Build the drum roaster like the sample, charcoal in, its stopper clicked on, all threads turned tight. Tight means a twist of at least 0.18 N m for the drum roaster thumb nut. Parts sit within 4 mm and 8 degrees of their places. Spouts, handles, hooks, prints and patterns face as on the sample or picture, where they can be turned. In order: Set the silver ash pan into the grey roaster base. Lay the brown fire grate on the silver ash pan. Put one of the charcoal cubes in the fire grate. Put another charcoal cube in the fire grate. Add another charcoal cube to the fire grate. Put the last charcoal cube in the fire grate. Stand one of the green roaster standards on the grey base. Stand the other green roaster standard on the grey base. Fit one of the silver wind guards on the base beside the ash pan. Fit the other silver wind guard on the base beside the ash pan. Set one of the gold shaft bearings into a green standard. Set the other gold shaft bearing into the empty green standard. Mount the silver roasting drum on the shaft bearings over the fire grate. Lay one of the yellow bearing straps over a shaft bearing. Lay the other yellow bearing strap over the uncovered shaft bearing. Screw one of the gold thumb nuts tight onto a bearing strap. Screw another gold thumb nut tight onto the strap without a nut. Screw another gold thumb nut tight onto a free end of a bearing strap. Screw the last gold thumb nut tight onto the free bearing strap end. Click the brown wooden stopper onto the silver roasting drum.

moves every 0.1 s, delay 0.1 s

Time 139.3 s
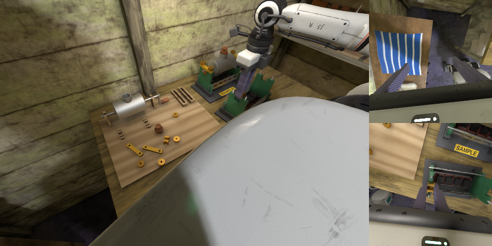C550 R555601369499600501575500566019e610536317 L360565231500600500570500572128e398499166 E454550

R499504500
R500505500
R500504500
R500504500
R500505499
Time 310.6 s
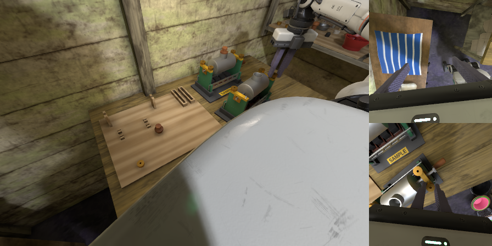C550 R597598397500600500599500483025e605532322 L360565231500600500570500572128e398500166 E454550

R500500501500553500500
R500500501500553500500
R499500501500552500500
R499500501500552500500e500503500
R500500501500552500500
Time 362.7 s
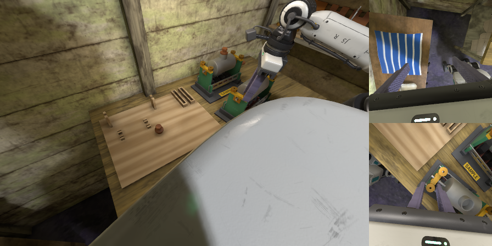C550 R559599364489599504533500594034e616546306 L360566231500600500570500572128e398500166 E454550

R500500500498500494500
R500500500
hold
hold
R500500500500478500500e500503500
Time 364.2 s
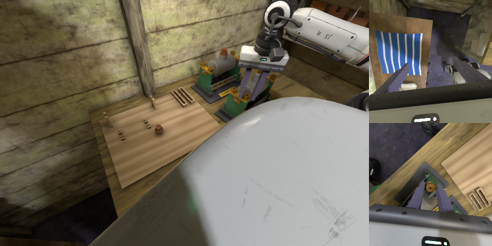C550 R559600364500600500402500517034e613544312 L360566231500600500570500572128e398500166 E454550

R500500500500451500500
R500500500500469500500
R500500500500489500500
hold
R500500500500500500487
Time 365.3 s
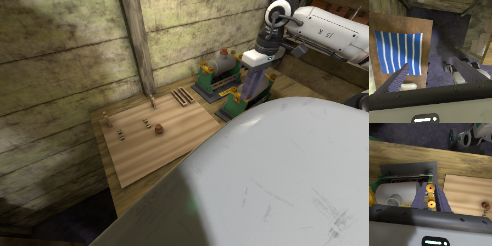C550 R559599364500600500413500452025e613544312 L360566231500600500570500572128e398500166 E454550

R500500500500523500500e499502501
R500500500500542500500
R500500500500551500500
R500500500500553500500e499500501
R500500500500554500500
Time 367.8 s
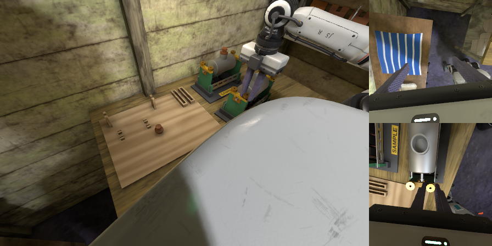C550 R559599364500600500552500414025e613544312 L360566231500600500570500572128e398500166 E454550

R500499500500553500500
R500499500500553500500e499501501
R499499500500550500500
R500499500500531500500
R500499500500511500500
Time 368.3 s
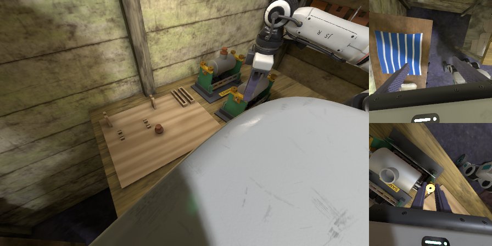C550 R559599364500600500461500408025e613544312 L360566231500600500570500572128e398500166 E454550

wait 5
R500498500
hold
hold
R500498500500500500510
R500498500500500500509
hold
hold
hold
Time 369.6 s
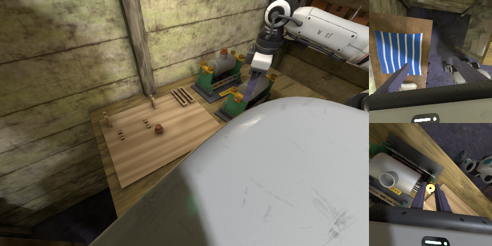C550 R559599364500600500457500409031e613544312 L360566231500600500570500572128e398500166 E454550

hold
R500500500500488500500
R500500500500466500500
R500500499500451500500e500501500
R500500500500446500500
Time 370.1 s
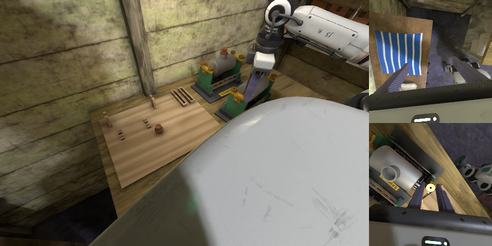C550 R559599364500600500480500402034e613544312 L360566231500600500570500572128e398500166 E454550

R500500500500445500500e500501500
R500500500500446500500
R500500500500446500500e500501500
R500500500500445500500
R500500500500445500500
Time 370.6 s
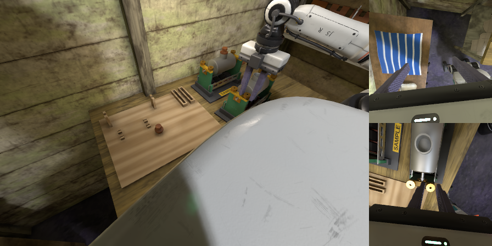C550 R559598364500600500573500432034e613544313 L360565231500600500570500572128e398500166 E454550

R500500500500446501500e500502499
R500500500500446501500
R500501500500445500500
R500501499500445500500e500500500
R499500500500446500500
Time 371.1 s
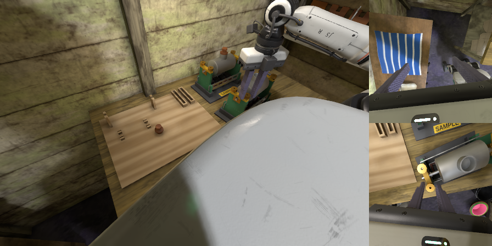C550 R559599364500600500596500527034e613544312 L360566231500600500570500572128e398500166 E454550

R500499500500446500500e500501500
R500499500500445500500
R500500500500445500500e499501501
R500501500500446500500
R500500500500446500500
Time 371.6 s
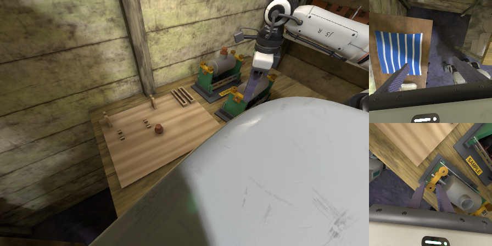C550 R559599364500600500526500597034e613544313 L360566231500600500570500572128e398500166 E454550

R500500500500446500500e500500500
R500500500500445500500
R500500500500445500500
R500500500499446500500e500501500
R500500500499446500500
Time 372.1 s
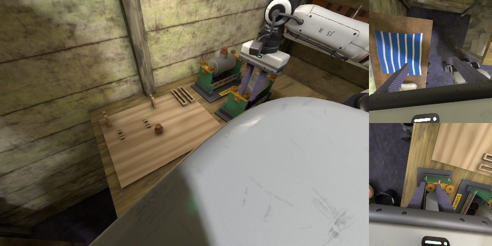C550 R559598364500600500431500572034e613543312 L360565231500600500570500572128e398500166 E454550

R500500500500445500500
R500500500500445500500e500501500
R500500500500446500500
R500500500500446500500
R500500500500458500500e499501501
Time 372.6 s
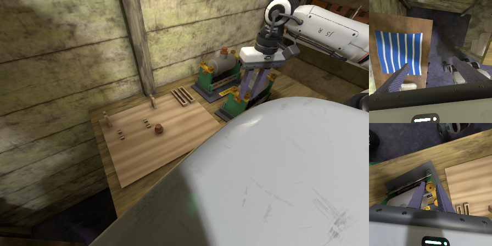C550 R559598364500600500402500478034e613543312 L360565231500600500570500572128e398500166 E454550

R500500500500479500500
hold
hold
R500500500500501500487
hold
hold
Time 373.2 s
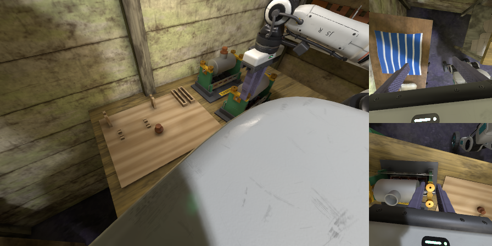C550 R559598364500600500418500443034e613544312 L360565231500600500570500572128e398500166 E454550

hold
hold
hold
R500500500500512500500
R500500500500534500500
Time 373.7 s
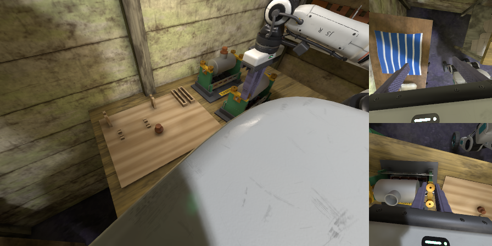C550 R559598364500600500417500445025e613544312 L360565231500600500570500572128e398500166 E454550

R500500500500549500500e500502499
R500500500500554500500
R500500500500554500500
R500500500500554500500e500501500
R500500500500555500500
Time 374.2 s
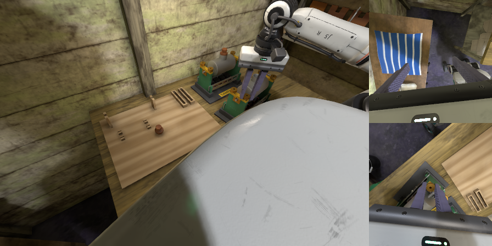C550 R559600364500600500406500533025e613545312 L360567231500600500570500572128e398500166 E454550

R500500500500555500500
R500500500500554500500e500502500
R500500500500554500500
R500500500500555500500
R500500500500555500500
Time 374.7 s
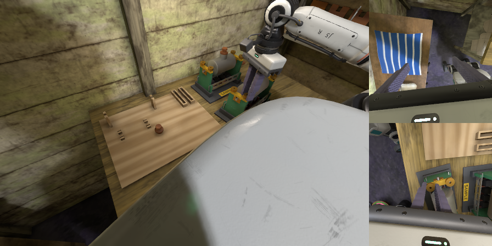C550 R559599364500600500480500598025e613545312 L360566231500600500570500572128e398500166 E454550

R500500500500555500500e499501501
R499500500500554500500
R499500500500554500500
R500500500500555500500e499501501
R500500500500555500500
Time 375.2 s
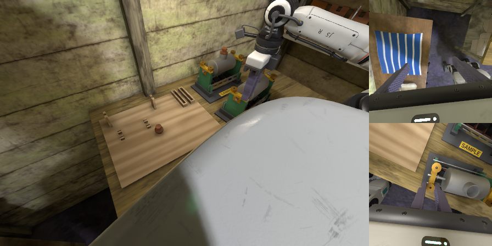C550 R559599364500600500574500568025e613544312 L360566231500600500570500572128e398500166 E454550

R500500500500554500500
R500499500500554500500e499501501
R500499500500555500500
R500499500500555500500
R500499500500555500500e499500501
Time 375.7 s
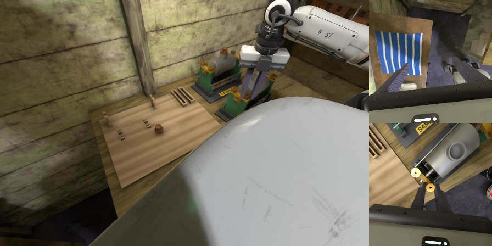C550 R559599364500600500596500472025e613544312 L360566231500600500570500572128e398500166 E454550

R500499500500554500500
R500499500500554500500
R500499500500555500500e499501501
R500499500500555500500
R500499500500554500500
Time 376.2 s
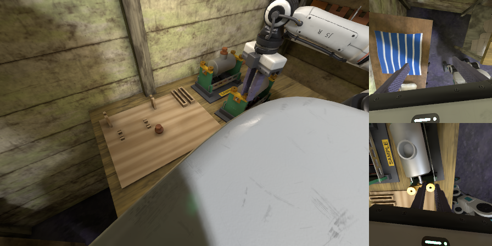C550 R559599364500600500525500403025e613544312 L360566231500600500570500572128e398500166 E454550

R500499500500554500500e500501500
R500499500500543500500
R500499500500521500500
hold
hold
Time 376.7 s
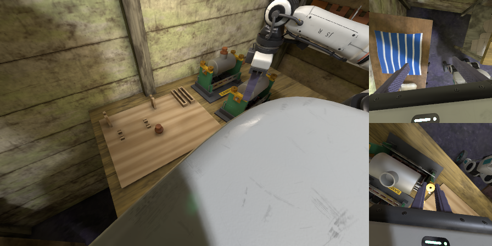C550 R559599364500600500457500410025e613544312 L360566231500600500570500572128e398500166 E454550

R500499500500500500510
R500499500500500500509
hold
hold
R500500500500496500500
R500500500500477500500
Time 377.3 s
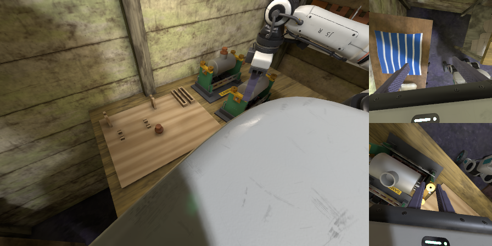C550 R559598364500600500458500409034e613544312 L360566231500600500570500572128e398500166 E454550

R500500499500457500500e500501500
R500500500500447500500
R500500500500445500500
R500500500500446500500e500503499
R500500500500446500500
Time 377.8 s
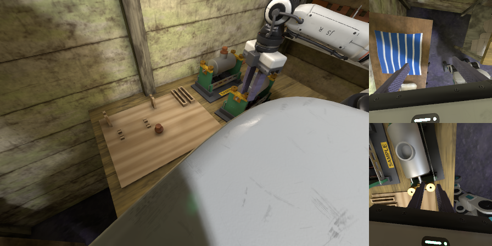C550 R559598364500600500540500408034e613543312 L360565231500600500570500572128e398500166 E454550

R500501500500445500500
R501501500500445500500
R500500500500446501500e500501500
R500500500500446501500
R500500500500445500500e500502500
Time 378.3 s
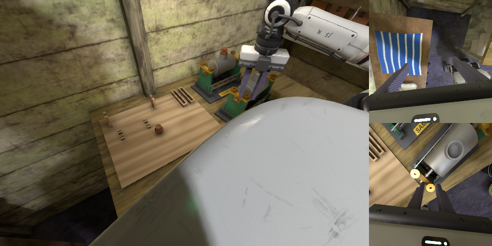C550 R559599364500600499599500486034e613544312 L360566231500600500570500572128e398500166 E454550

R500499500501445500500
R500500500500445500500
R500500500500446500500e500501500
R499500500500446500500
R500500500500445500500
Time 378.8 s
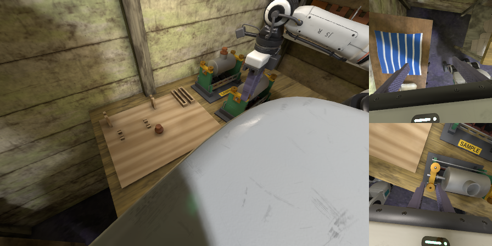C550 R559599364500600500563500578034e613544312 L360566231500600500570500572128e398500166 E454550

R500500500500445500500e499501501
R500500500500446500500
R500500500500446500500
R500500500499445500500e500501500
R500500500499445500500
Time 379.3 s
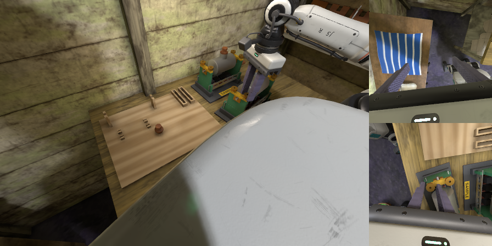C550 R559598364500600500465500594034e613543312 L360565231500600500570500572128e398500166 E454550

R500500500500446500500
R500500500500446500500e500501500
R500500500500445500500
R500500500500445500500
R500500500500446500500e500500500
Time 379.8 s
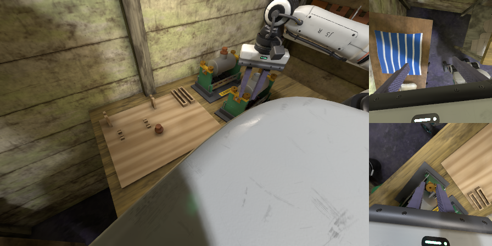C550 R559599364500600500402500518034e613544312 L360566231500600500570500572128e398500166 E454550

R500500500500446500500
R500500500500449500500
R500500500500468500500
R500500500500489500500
hold
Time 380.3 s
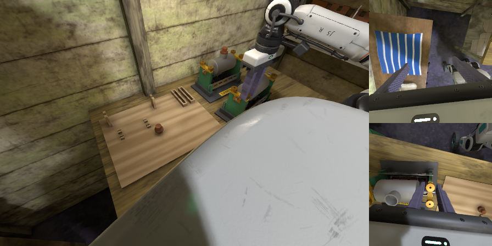C550 R559598364500600500418500443034e613543312 L360565231500600500570500572128e398500166 E454550

R500500500500500500487
hold
hold
hold
R500500500500504500500
R500500500500523500500e499505500
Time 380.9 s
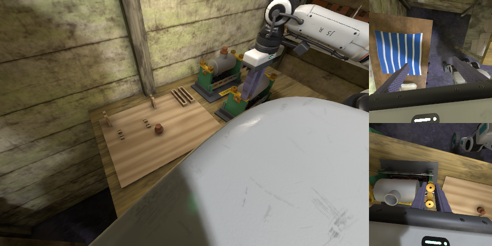C550 R559598364500600500418500442025e613543312 L360565231500600500570500572128e398500166 E454550

R500500500500543500500
R500500500500553500500
R500500500500555500500
R500500500500554500500e500503500
R500500500500554500500
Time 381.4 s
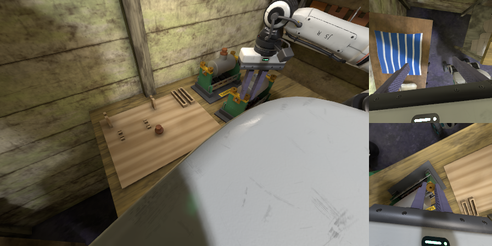C550 R559600364500600500401500514025e613544312 L360567231500600500570500572128e398500166 E454550

R500500500500555500500
R500500500500555500500
R500500500500554500500e500501500
R500500500500554500500
R500500500500555500500
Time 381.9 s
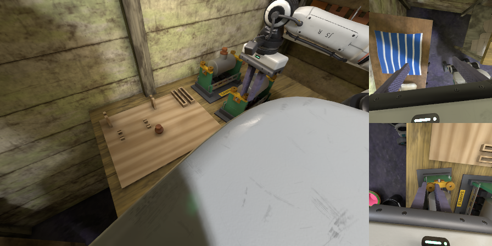C550 R559599364500600500460500592025e613544312 L360566231500600500570500572128e398500166 E454550

R500500500500555500500e499501501
R500499500500554500500
R500499500500554500500
R500499500500555500500e499501501
R500499500500555500500
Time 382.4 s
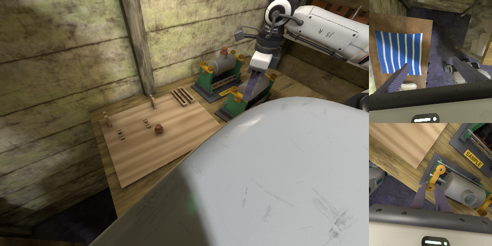C550 R559599364500600500558500582025e613544312 L360566231500600500570500572128e398500166 E454550

R500499500500555500500
R500499500500555500500e499500501
R499499500500554500500
R500499500500554500500e499501501
R500499500500555500500
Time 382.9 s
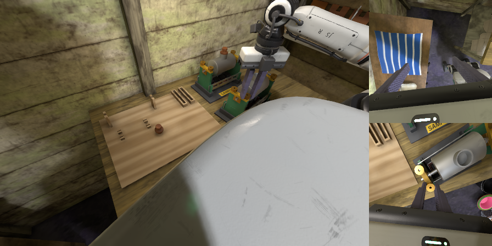C550 R559599364500600500600500492025e613544312 L360566231500600500570500572128e398500166 E454550

R500499500500555500500
R500499500500554500500e499501501
R500499500500554500500
R500499500500555500500
R500499500500555500500e499500501
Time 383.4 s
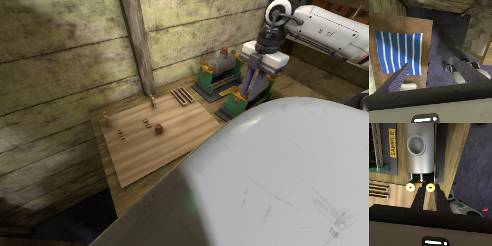C550 R559599364500600500545500411025e613544312 L360565231500600500570500572128e398500166 E454550

R500499500500555500500
R500499500500551500500e499501501
R500499500500531500500
R500499500500511500500
hold
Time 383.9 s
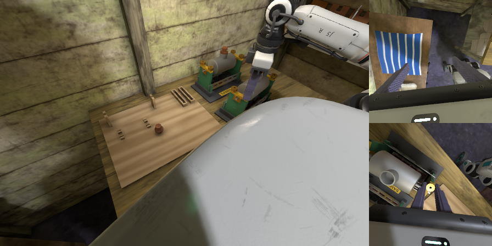C550 R559598364500600500459500409025e613544312 L360565231500600500570500572128e398500166 E454550

hold
R500499500500500500510
R500499500500500500509
hold
hold
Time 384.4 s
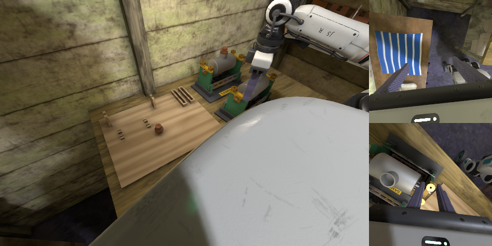C550 R559598364500600500457500410035e613544312 L360565231500600500570500572128e398500166 E454550

R500500500500496500500
R500500500500477500500
R500500499500457500500e499500501
R500500499500448500500
R500500500500446500500e500501500
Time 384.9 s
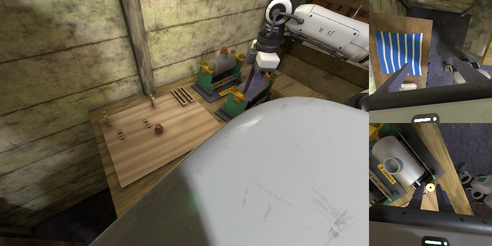C550 R559598364500600500499500400034e613543312 L360565231500600500570500572128e398500166 E454550

R500500500500445500500
R500500500501445500500e500502499
R500500500500445500500
R500500500500446500500
R500501500500446500500e499501501
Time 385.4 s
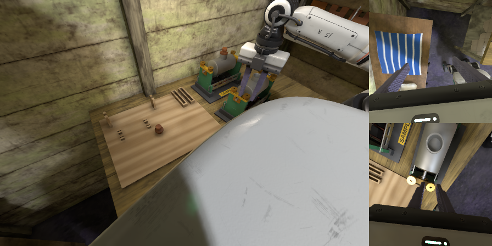C550 R559599364500600500586500448034e613544312 L360566231500600500570500572128e398500166 E454550

R500500500500446500500
R500500500500445500500
R500500500500445500500e500501500
R500500500500446501500
R500500500500446501500
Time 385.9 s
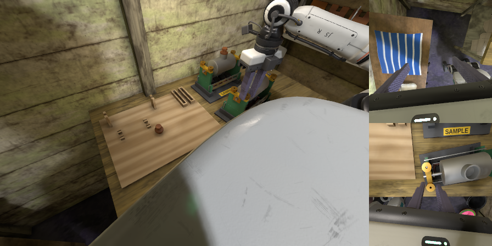C550 R559599364500600500588500547034e613544313 L360566231500600500570500572128e398500166 E454550

R500500500500446500500e499500501
R500500500500445500500
R500500500500445500500
R500500500500446500500e499501501
R500500500500446500500
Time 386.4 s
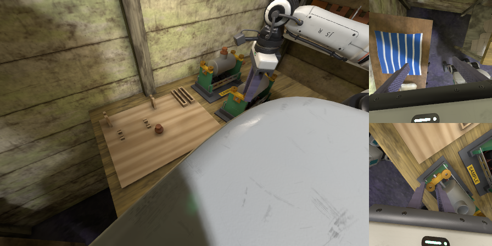C550 R559599364500600500506500600034e613544312 L360566231500600500570500572128e398500166 E454550

R500500500500446500500
R500500500500445500500e500499500
R500500500500445500500
R500500500500446500500e499502501
R500500500500446500500
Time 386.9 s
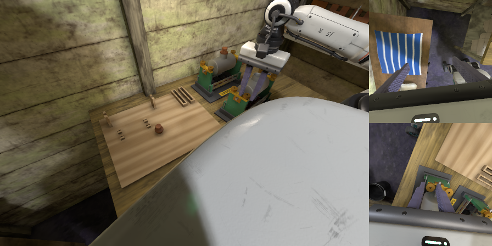C550 R559598364500600500418500557034e613543312 L360565231500600500570500572128e398500166 E454550

R500500500500446500500
R500500500500446500500e499499501
R500500500500445500500
R500500500500449500500e499501501
R500500500500468500500
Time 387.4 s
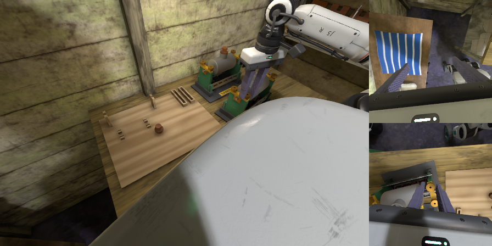C550 R559598364500600500409500459034e613543312 L360565231500600500570500572128e398500166 E454550

hold
hold
R500500500500500500487
hold
hold
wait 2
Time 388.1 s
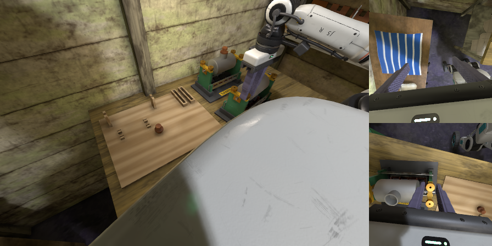C550 R559598364500600500418500443026e613543312 L360565231500600500570500572128e398500166 E454550

hold
R500500500500504500500
R500500500500523500500
R500500500500543500500e499500501
R500500500500553500500
